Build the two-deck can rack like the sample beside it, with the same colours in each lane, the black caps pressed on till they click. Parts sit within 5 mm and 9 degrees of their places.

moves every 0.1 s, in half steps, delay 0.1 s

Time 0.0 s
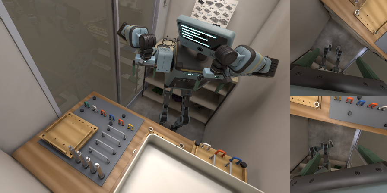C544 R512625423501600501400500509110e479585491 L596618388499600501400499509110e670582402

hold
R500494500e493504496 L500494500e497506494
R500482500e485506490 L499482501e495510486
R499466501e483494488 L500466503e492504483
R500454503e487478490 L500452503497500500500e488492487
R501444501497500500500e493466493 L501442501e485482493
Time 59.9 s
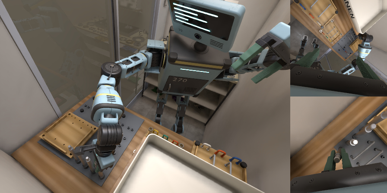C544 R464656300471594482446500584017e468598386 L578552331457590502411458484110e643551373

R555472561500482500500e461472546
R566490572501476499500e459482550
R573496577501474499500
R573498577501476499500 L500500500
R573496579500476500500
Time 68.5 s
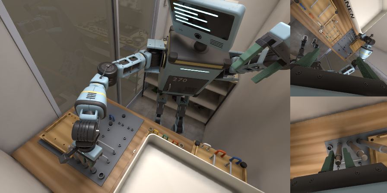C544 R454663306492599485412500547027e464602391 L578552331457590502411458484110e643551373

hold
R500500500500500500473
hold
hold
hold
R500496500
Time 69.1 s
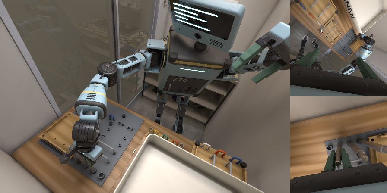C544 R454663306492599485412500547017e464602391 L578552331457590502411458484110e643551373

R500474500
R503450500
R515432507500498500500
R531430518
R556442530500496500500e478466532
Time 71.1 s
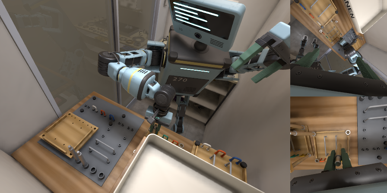C544 R527644337493599484406499534017e468587390 L578552331457590502411458484110e644551373

R605508508500494500500e568492449
R605508508500494500500e575490451
R606508507e576494455
R605512508500496497500e583502457
R595516506499494499500e577502465
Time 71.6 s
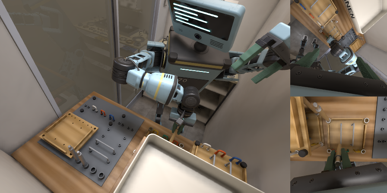C544 R555647339494599484405499530017e487585376 L578552331457590502411458484110e643551373

R578524506500494500500
R547532502
R518540502
R503528500
hold
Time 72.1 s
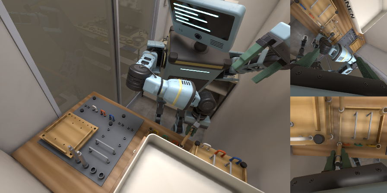C544 R572654340495599484404499527017e501589369 L578552331457590502411458484110e643551373

hold
hold
R500502500
R499506499
R499508499
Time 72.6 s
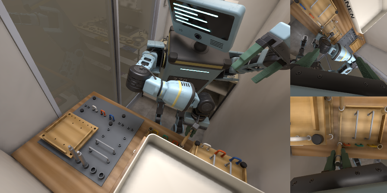C544 R572655341495599484404500527017e501589369 L578552331457590502411458484110e643551373

R500506500
R500506500
R500506500
R500506500
R500508500
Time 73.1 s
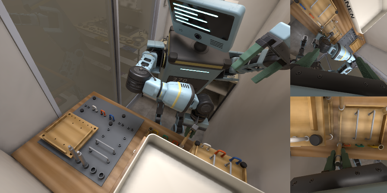C544 R572657340495599484404500527017e501590369 L578552331457590502411458484110e643551373

R500508500
R500510500
R500510500
R500510500
R500510500
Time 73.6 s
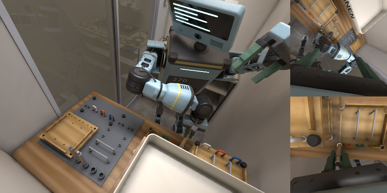C544 R572659340495599484404500527017e501592369 L578552331457590502411458484110e643551373

R500510500
R500510500
R500510500
R500508500
hold
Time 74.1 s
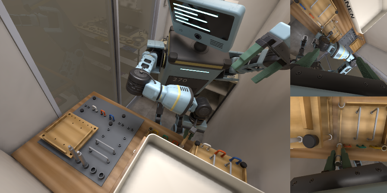C544 R572662340495599484404500527017e501593369 L578552331457590502411458484110e643551373

hold
R500500500
hold
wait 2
R500500500500500500511
hold
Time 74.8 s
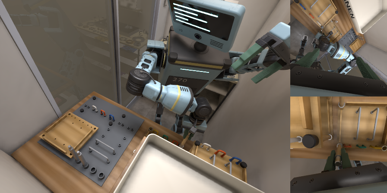C544 R572662340495599484404500527017e501593369 L578552331457590502411458484110e643551373

hold
hold
R500498500
R500480500
R500456500
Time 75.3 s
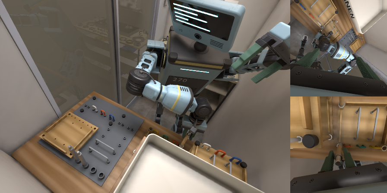C544 R572662341495599484404500527028e501593369 L578552331457590502411458484110e643551373

R500434500
R497422500
R475428499500502500500
R445444500500506500503
R417470500500510500500
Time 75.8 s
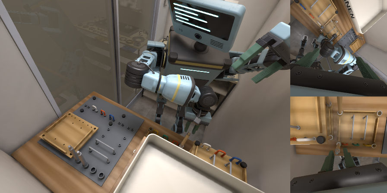C544 R569644340495598483404500528028e499585371 L578552331457590502411458484110e643551373

R398488498500510500500e417494541
R391500496500510500500
R391500496500512500504
R391500499500512500500
R391500499501510501500
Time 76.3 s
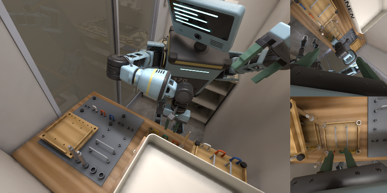C544 R542641339494598484407500537032e478585382 L578552331457590502411458484110e643551373

R391500496501510501500e435510557
R393500495500512500500e444506557
R393500492500512500500
R391502488501512501500
R393500481501512501500
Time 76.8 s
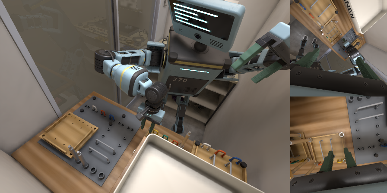C544 R513641338492599485411500547032e461588397 L578552331457590502411458484110e643551373

R396500475500512500503
R397500471499510501500
R396500467499510501500e485504522
R398498462500512500500e493502513
R400498460500512500500e500500500
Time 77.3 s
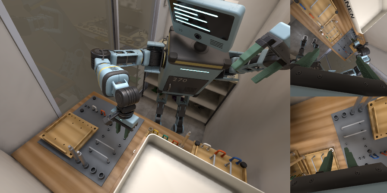C544 R485641330491599486417500555035e454591406 L578552331457590502411458484110e643551373

R400502460500512500500
R402500458499510501500
R400500460499510501500
R402500458499512501500
R406504460501512501500
